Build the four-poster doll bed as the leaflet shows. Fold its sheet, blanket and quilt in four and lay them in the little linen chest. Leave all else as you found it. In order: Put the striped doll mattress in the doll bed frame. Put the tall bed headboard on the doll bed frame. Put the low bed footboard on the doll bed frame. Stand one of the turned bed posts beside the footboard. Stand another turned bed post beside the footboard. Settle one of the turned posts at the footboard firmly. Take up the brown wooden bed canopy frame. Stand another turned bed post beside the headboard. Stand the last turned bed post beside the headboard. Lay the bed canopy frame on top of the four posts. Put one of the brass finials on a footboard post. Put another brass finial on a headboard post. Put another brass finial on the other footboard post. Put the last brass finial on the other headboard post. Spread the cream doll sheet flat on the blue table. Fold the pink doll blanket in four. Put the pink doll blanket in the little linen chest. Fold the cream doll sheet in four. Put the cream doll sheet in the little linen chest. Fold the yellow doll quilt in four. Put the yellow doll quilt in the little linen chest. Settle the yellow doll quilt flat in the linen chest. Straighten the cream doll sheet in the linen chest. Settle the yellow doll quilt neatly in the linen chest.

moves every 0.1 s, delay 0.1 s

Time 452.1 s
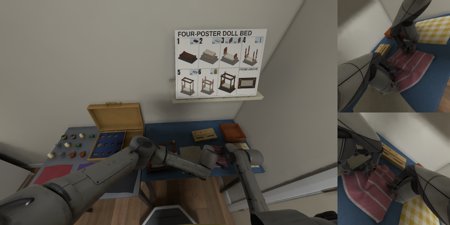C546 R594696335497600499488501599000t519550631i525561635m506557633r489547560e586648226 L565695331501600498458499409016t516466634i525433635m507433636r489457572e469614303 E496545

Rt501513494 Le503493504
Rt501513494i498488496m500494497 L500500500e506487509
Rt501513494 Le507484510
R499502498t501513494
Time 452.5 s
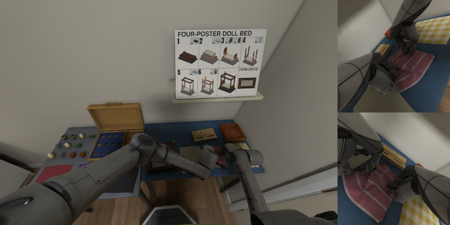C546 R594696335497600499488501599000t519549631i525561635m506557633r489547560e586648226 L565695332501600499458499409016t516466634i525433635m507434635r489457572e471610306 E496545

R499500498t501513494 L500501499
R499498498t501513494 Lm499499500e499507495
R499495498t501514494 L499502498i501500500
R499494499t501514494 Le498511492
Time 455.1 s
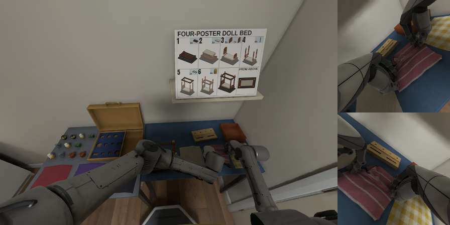C546 R601693339495600498489501599000t519549632i526560636m507557633r489547560e591646230 L565693331502600499483499402017t516466634i526432636m507433636r489457572e474615300 E496545

Rt501515494 L502486512500505500500t501490497i499505498m500505497r500500497
Rt501515494 L502492518500508500500t500499500i500503499m500503500r499500500e500487510
Rt501515493i497488495 L503497521500509499500t499500500i500502500m500501500r499500500e501488509
Rt501515493i497487495 L503500522499510499500t500495498i500504499m500502499r500500499
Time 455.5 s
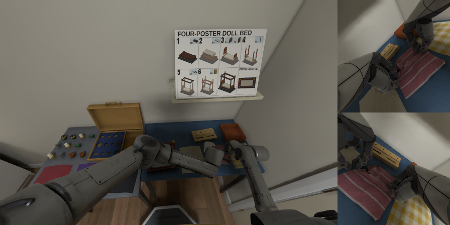C546 R601693339495600498489501599000t519549632i526561636m507557634r489547560e591646230 L566690337502600498473499404008t517461633i526436635m507437635r489457571e474610303 E496545

Rt501515493 L503500522499510499500t500501501i500500501m500501500r501500501
R499499499t501515493 L503503520500509499500t500501502i500502501m500503501
Rt501515493 L502506518500508499500t500501502i500502501r500500501
Rt501515493 L501509511500505499500t500498500i500502499m500501500
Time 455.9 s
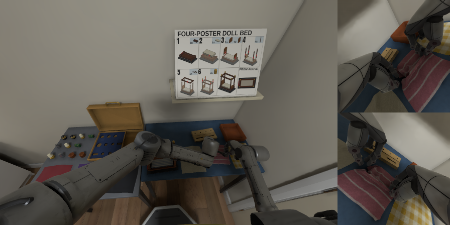C546 R601693339495600498489501599000t518549632i525560636m507557634r489547560e591646229 L568692346502600497461498408005t517461634i526439636m507439635r489457571e476608304 E496545

Rt501515493 L500510504t501490497i499506498m500504498r500500498
Rt501515493 L500507498t500499500i500501500m500501500r500500501
Rt501515493 L499502498i500499501m500500501r500500501
Rt501515493 Lr500500501
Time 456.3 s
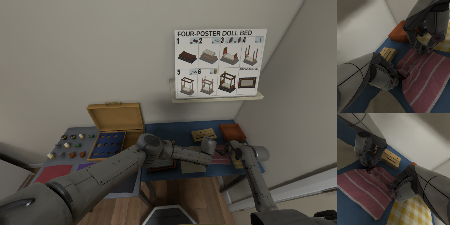C546 R601693339495600498489501599000t518549632i525560636m507557634r489547560e591646229 L569695347502600497459498409000t517457634i525441635m507441635r489457572e477609302 E496545

Rt501516493
Rt501516493
Rt501515493
Rt501515493 L500499499500502501500
Rt501516493 L501498498501506502500
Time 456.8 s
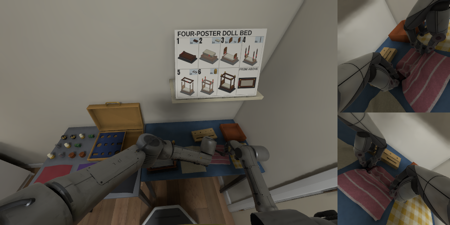C546 R601693339495600498489501599000t518549632i525560636m507557634r489547560e591646229 L569695347502600497459498409002t517458634i525440636m507440635r489457572e477609302 E496545

Rt501516493 L502497498501510503500
Rt501516493 L502496498501512503500
Rt501515493 L501497499501512503500e504490505
Rt501515493 L501498498501510503500
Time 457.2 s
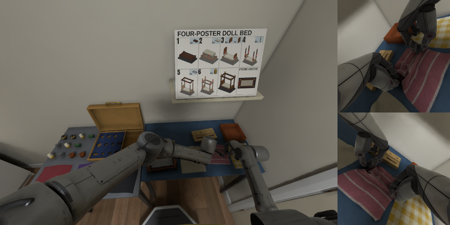C546 R601693339495600498489501599000t518549632i525560636m507557634r489547560e591646229 L569695347497600498445497416002t517458634i525440636m507440635r489457572e478607304 E496545

Rt501516493 L500499499501507502500
Rt501516493 L500499499501504501500
Rt501516493
Rt501515493
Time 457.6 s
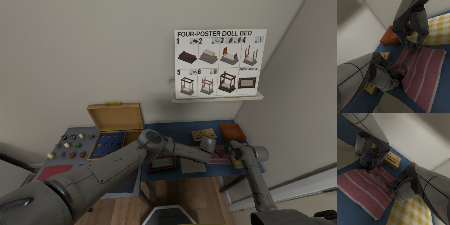C546 R601693339495600498489501599000t518549632i525560636m507557634r489547560e591646229 L570695347495600500440497420002t517458634i525440636m507440635r489457572e479606305 E496545

Rt501515493
Rt501516493
Rt501516493
Rt501516493
Rt501515493 L499500499
Rt501515493 L499501499
Rt501516493 L499501498
Rt501516493 L499501498
Rt501516493 L498501499
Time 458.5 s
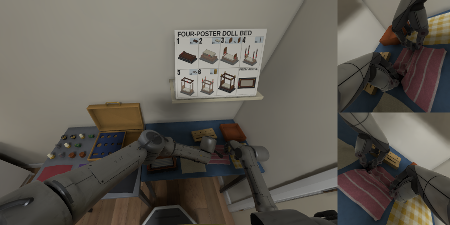C546 R601693339495600498489501599000t518549632i525560636m507557634r489547560e591646229 L570695347495600500440497420002t517458634i525441636m507440635r489457572e479606304 E496545

Rt501515493 L497502500
Rt501515493 L495502501499499500500i501499500
Rt501516493 L493502503499498500500
Rt501516493 L492501504
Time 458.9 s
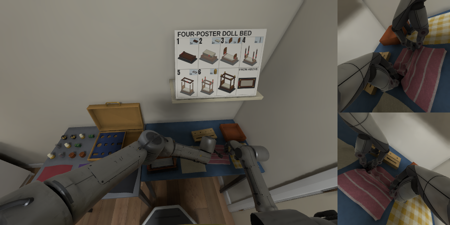C546 R601693339495600498489501599000t518549632i525560636m507557634r489547560e591646230 L569696347496600499440497420001t517458634i525442635m507440635r489457572e478606305 E496545

Rt501516493 L492501504500498500500
Rt501515493 L493501505500497500500i501497501
Rt501515493 L493500505500496501500
Rt501516493 L494501505500497501500i500496501
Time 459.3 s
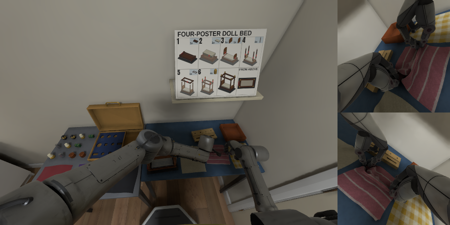C546 R601693339495600498489501599000t518549632i525560636m507557634r489547560e591646230 L567696349496600498443496418001t517458634i526442635m507441635r489457572e477606305 E496545

Rt501516493 L494501505500497500500i500496502
Rt501516493 L494501505500497500500
Rt501515493 L494501505501496500500
Rt501515493 L495501505501496501500i501495501
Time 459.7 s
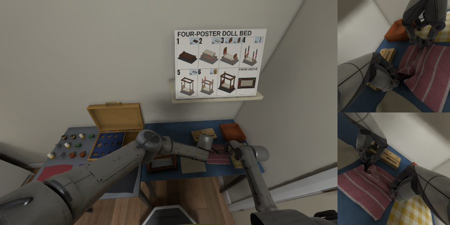C546 R601693339495600498489501599000t518549632i525560636m507557634r489547560e591646230 L565696352496600498446496416001t517458634i525442635m507441635r489457572e477607305 E496545

Rt501516493 L496501505500497501500
Rt501516493 L496501505500497500500i501494502
Rt501516493 L496500505500497500500
Rt501515493 L496500505500496501500i501494502
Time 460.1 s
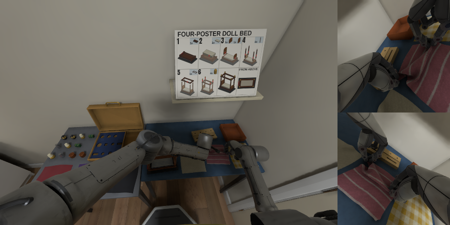C546 R601693339495600498489501599000t518549632i525560636m507557634r489547560e591646230 L564696354496600498450496413001t517458634i525441635m507441635r489457572e477607305 E496545

Rt501515493 L497501504
Rt501516493
Rt501516493 L498501501501499500500
Rt501516493
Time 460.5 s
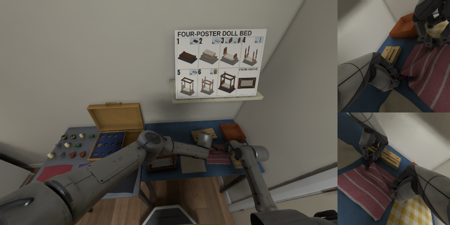C546 R601693339495600498489501599000t518549632i525560636m507557634r489547560e591646230 L564696355495600498453496412001t517459634i525441635m507441635r489457572e478607304 E496545

Rt501515493
Rt501515493
R499499498t501516493
R498499496t501516493
R496499494500499500500t501515493
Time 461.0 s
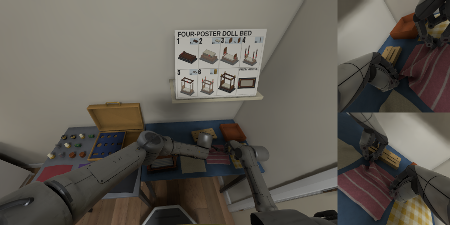C546 R601693338495600498489501599000t518549632i525560636m507557634r489547560e591646229 L564696355496600499453497412002t517459634i525441635m507441635r489457572e478607304 E496545

R495499493500498500500t501515493
R495499492500498500500t501516493
R496499492500498500500t501516493
R496499492500498500500t501515493 Li501494501
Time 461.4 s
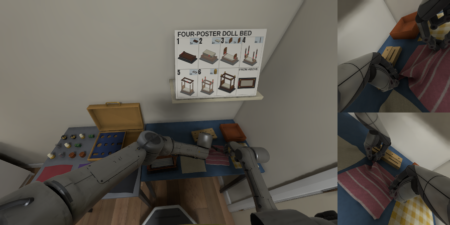C546 R599693336495600498487501599000t518549632i525560636m507557634r489547560e591646226 L564696355496600499453497412002t517459634i525440635m507441635r489457572e478607304 E496545

R496499493500498500500t501515493
R496499494t501516493
R498499496500499500500t501516493
Rt501515493 Li501496502
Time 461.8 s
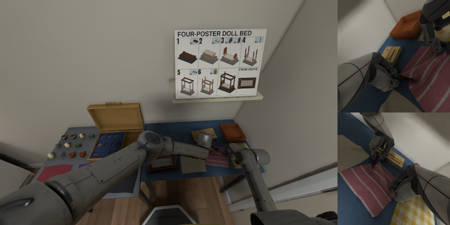C546 R598693333495600498485501599000t518549632i525560636m507557634r489547560e591646224 L564696355496600499453497412002t517459634i526439635m507441635r489457572e478607304 E496545

Rt501515493
Rt501516493
R499499500t501516493
Rt501515493
Rt501515493
Rt501515493 Li501496501
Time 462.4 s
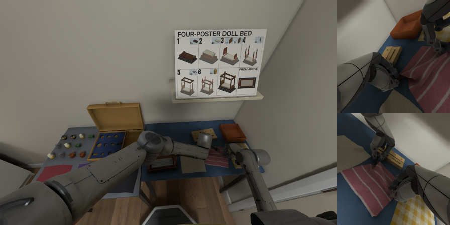C546 R598693333495600498484501599000t518549632i525560636m507557634r489547560e591646224 L564696356496600499453497412002t517459634i526440636m507441635r489457572e478607304 E496545

Rt500510496i498491497m499497498r500499502
Rt498497500i500500499m500505500r500497506
Rt497485502i500508500m500511502r500498506
Rt497482502i500509499m500512502r500497508
Ri500508500m500508501r500499506
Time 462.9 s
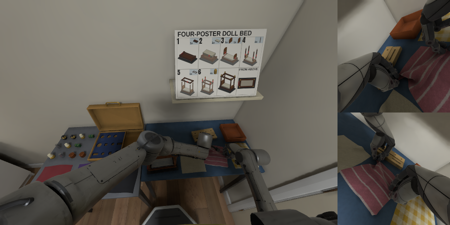C546 R598693333495600498484501599014t516537634i525567635m507567635r489544567e591646224 L564696356496600499453497412002t517459634i526440635m507441635r489457572e478607304 E496545

Ri500503500 Li501497502
Rt500499500
hold
R500495499
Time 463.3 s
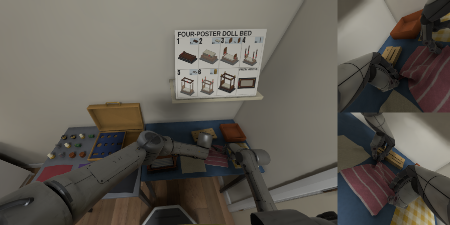C546 R598693333495600498484501599022t515531634i525570635m507570635r489543571e591646224 L564695356496600499453497412002t517459634i526441636m507441635r489457572e478607304 E496545

R499491499 Li501496501
R497486497500500499500
R493484495 Li500496500
R487488491500499498500 Li500495500
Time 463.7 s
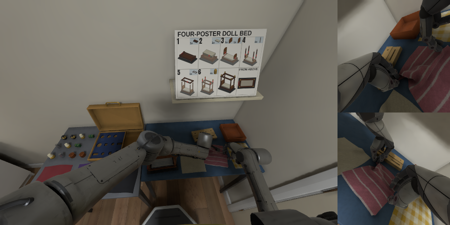C546 R597689333496600498484501599022t515531634i525570635m507570635r489543571e591646223 L564695356496600499453497412002t517459634i526441636m507441635r489457572e478607304 E496545

R482496486500498497500
R478502484499498497500
R478504483499498497500e483504488
R480508486 Li501497501
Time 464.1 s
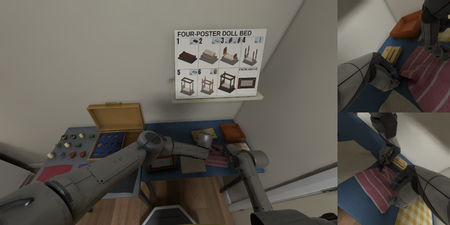C546 R589688327500600497482503598022t515531634i525570635m507570635r489543571e586647218 L564696355496600499453497412002t517459634i525439635m507441635r489457572e478607304 E496545

R484513488
R489513491500500499500
R492511494
R495507496 Li501498502
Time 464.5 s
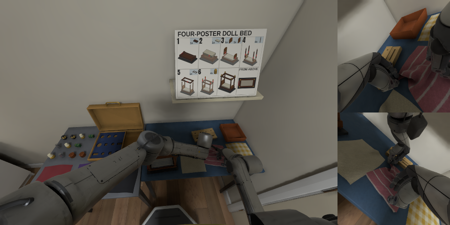C546 R584693323501600497482503598022t515531634i525570635m507570635r489543571e581647215 L564696356496600499453497412002t517459634i526439635m507441635r489457572e478607304 E496545

hold
hold
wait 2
R500500499 Li500497500
R500501499
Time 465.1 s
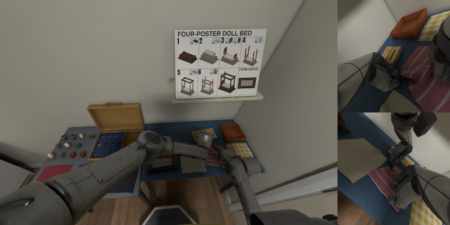C546 R584694323501600497481503598022t515531634i525570635m507570635r489543571e580647214 L564695356496600499453497412002t517459634i526440636m507441635r489457572e478607304 E496545

R500501499
R499501499
R499501499
R499501499
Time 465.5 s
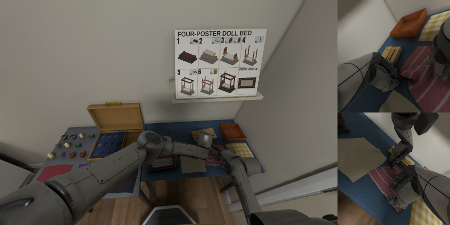C546 R584695323501600497481503598022t515531634i525570635m507570635r489543571e580647214 L564695356496600499453497412002t517459634i525440635m507441635r489457572e478607304 E496545

R500501498
R500501496 L498501499
R501501494
R501501493
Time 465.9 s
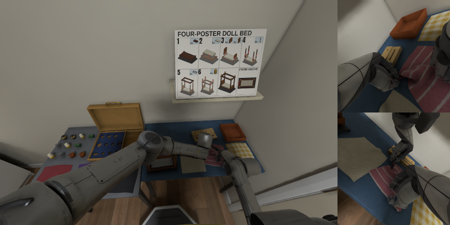C546 R584696322501600497481503598022t515531634i525569635m507570635r489543571e580647213 L564695356496600499453497412002t517459634i526440635m507441635r489457572e478607304 E496545

R501500493
R501500493
R501501492 Li501499501
R501501492
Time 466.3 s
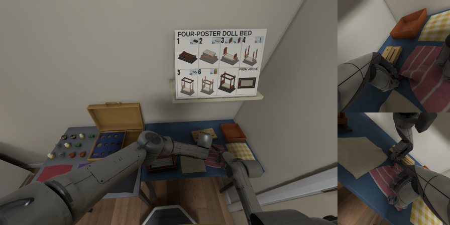C546 R585696319501600498481503598022t515531634i525569635m507570635r489543571e580646210 L564695356496600499453497412002t517459634i526440635m507441635r489457572e478607304 E496545

R501500492
R501501492i501500501
R501501493
R501501493 Li500498501
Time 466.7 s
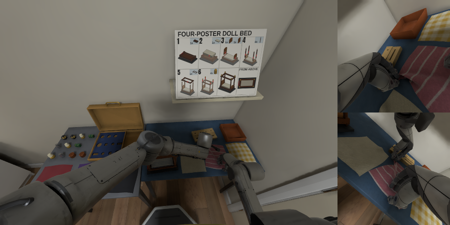C546 R585695317501600498481502598022t515531634i526570636m507570635r489543571e581646208 L564695356496600499453497412002t517459634i526440636m507441635r489457572e478607304 E496545

R501501494499500500500i500499500
R501502495 Li500498500
hold
hold
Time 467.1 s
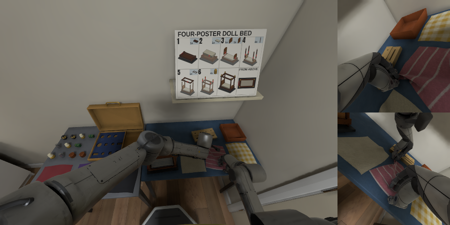C546 R586695315501600497481503598022t515531634i526570636m507570635r489543571e581645206 L564695356496600499453497412002t517459634i526440635m507441635r489457572e478607304 E496545

Ri499499499
hold
R499497500500500500500 Li500499501
R499493502
R501489505
R503487511499500500500
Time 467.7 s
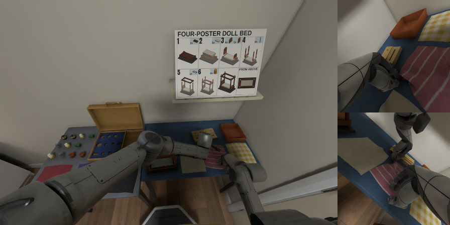C546 R586694316501600497481503598022t515531634i525569635m507570635r489543571e582645207 L564695356496600499453497412002t517459634i525441636m507441635r489457572e478607304 E496545

R505487519
R508492526499501500500
R511496530
R512498530500501501500
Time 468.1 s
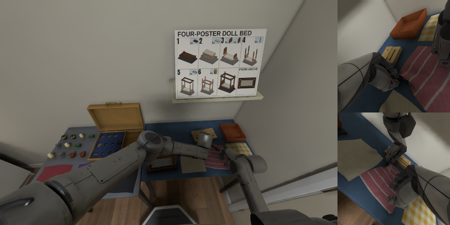C546 R589690326500600496482504598022t515531634i525569635m507570635r489543571e586646218 L564695356496600499453497412002t517459634i525441636m507441635r489457572e478607304 E496545

R512498530500501501500 Li500498500
R511498530
R510500529500501500500
R507505524
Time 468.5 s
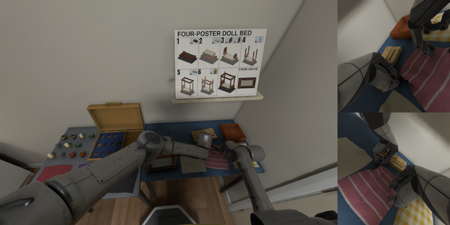C546 R594690338499600495483504598022t515531634i525569635m507570635r489543571e591646230 L564695355496600499453497412002t517459634i525440635m507441635r489457572e478607304 E496545

R503510518
R500511512
R499508507 Li501498501
hold
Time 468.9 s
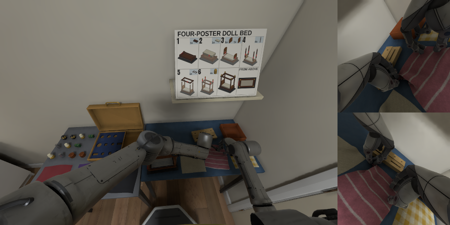C546 R595695344499600495484505599022t515531634i525569635m507570635r489543571e591647236 L564695355496600499453497412002t517459634i525440635m507441635r489457572e478607304 E496545

R499500500
hold
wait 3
R499500499
R499501499
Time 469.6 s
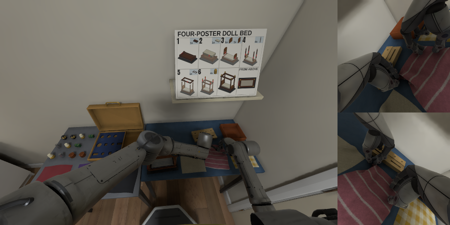C546 R595695344499600496484504599022t515531634i525569635m507570635r489543571e590647236 L564695355496600499453497412002t517459634i526440635m507441635r489457572e478607304 E496545

R499502499
R499502499
R499502499
R500502499i500501501
R501502500m500500501 L498501499500501500500
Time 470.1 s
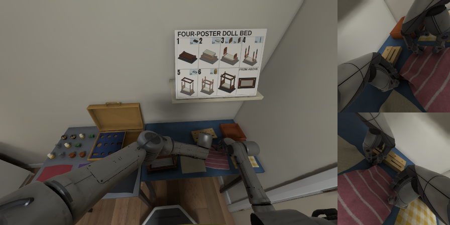C546 R595696344499600496484504599021t515531634i525568635m507569635r489543571e590647236 L564695356496600499453497412002t517459634i526440635m507441635r489457572e478607304 E496545

R502501500
R502502501 L497501499499502500500
R503502501i501503501m500501501 L497501499499502501500
R504502502 L497501499500502501500i500499500
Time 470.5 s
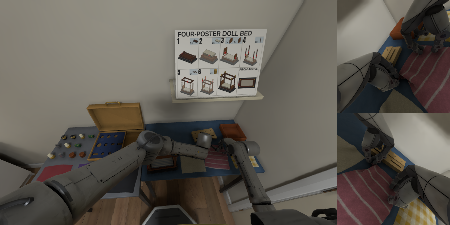C546 R596696345499600496484504599020t515531634i525567635m507568635r489543571e591647237 L564695356496600498451496413002t517459634i526440636m507441635r489457572e477607305 E496545

R504502502m500502501 L497501499500503500500
R504501502 L497501499500503500500
R504501501i500504501m500503501 L497501500500502500500
R504502501 L497501500500502500500i500500501
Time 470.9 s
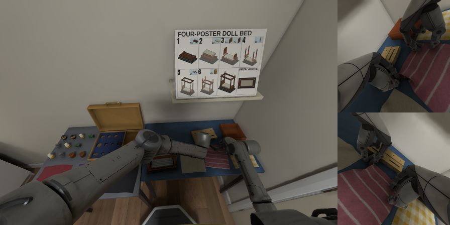C546 R598695346499600496484504599021t515531634i526568636m507569635r489543571e592646238 L563695355496600499448497415002t517459634i526439635m507441635r489457572e476607306 E496545

R504502501 L497501500500502501500
R503502501i501504500 L496501500500502501500
R502502501 Li499500500
R501501500
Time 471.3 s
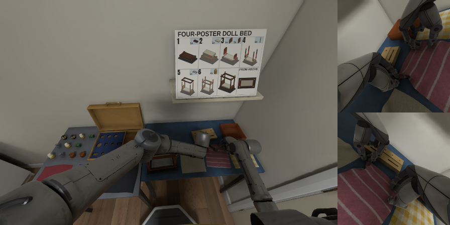C546 R599696347499600496484504599022t515531634i526570635m507570635r489543571e593646239 L563695356496600499446497416002t517459634i526440636m507441635r489457572e475606307 E496545

hold
Ri500501501
Li500499500
L499497499500500500500t500501500i500498499m500498500
L500492498
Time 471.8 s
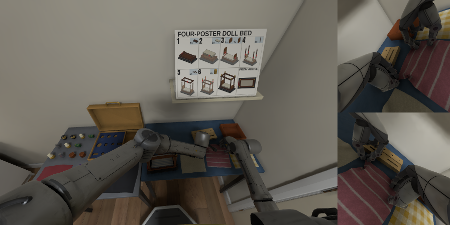C546 R599695347499600496484504599023t515531634i526571636m507570636r489543571e593646239 L563695356496600499446497416002t517459634i525440636m507440635r489457572e475606307 E496545

Ri499501500 L501487495500499500500t500503500i500497500m500497500
Ri499501500 L501486490500496499500t499504500i501496501m500496500
L502488485499492498500i501498500m500497500
Rm500501500 L503491480499489496500t499505500i500496500m500495500
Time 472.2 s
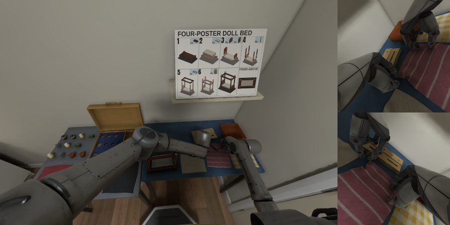C546 R599695347499600496484504599022t515531634i525570635m507570635r489543571e593646238 L563691353497600499449497414010t516462634i526436636m507436635r489457572e472605308 E496545

Ri501500500 L504495476499487496500t500502500i500498500m500498500
L503496476499486496500t499504500i500495500m500496500e500510493
L503496477499487496500t500502500i500498500m500498500e502508493
Rm500500501 L502497481500489497500t499505500i500495500m500495500e502507494
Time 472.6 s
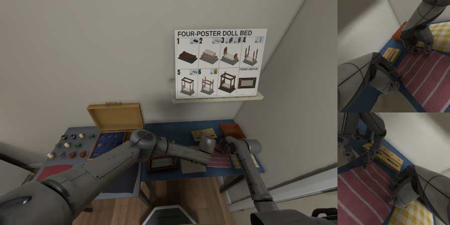C546 R599695347499600496484504599023t515531634i526570635m507570635r489543571e593646239 L565689344503600497465498406018t516466634i526432635m507432635r489457572e471609306 E496545

Ri500499501 L502498485500492498500t499507500i500493500m500494500e503506494
Ri500499500 Li500494500e502504496
Lm500497500
hold
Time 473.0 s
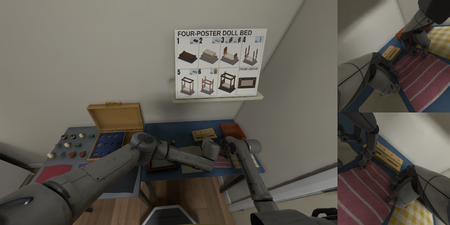C546 R599695347499600496484504599022t515531634i526569636m507570636r489543571e593646239 L566688340506600497474499403031t515473634i526425635m507426635r489457572e471611305 E496545

L499499499
R498501499 L498499499
R495501501 L495499501500499500500 B500500496
R491501505499499500500i499501500 L491499503500498499500 B500500492
R487501508499497500500m500501500 L488499505500497499500 B500500487
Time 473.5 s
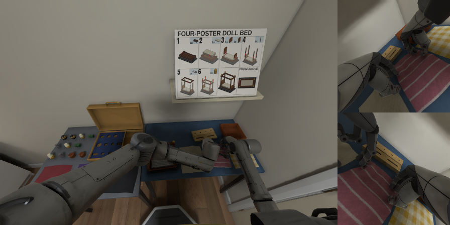C546 R598695348499600496484504599021t515531634i526569635m507569635r489543571e592646240 L565688340506600497475499403032t515473634i526425635m507425635r489457572e470611305 E496545

R483501510500496500500 L485499507500497500500 B500500484
R481501511500496500500 L482499508500496500500 B500500481
R479501512500496500500 L481499507500496500500 B500500479
R479501512500496500500i501501501 L480500507500496500500e487499505 B500500479
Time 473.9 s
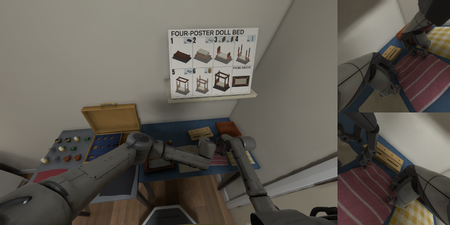C546 R592695353499600496479504598021t515531634i525569635m507569635r489543571e591646244 L559688343507600497480499402032t515473634i526425635m507425635r489457572e465612307 E496545

R480501511500496500500 L482499506500496500500 B500500480
R483501509500496500500m501501501 L483499506500496500500 B500500482
R485501506499497500500 L487500504 B500500485
R490501504499498500500 L491500503500498501500 B500500490
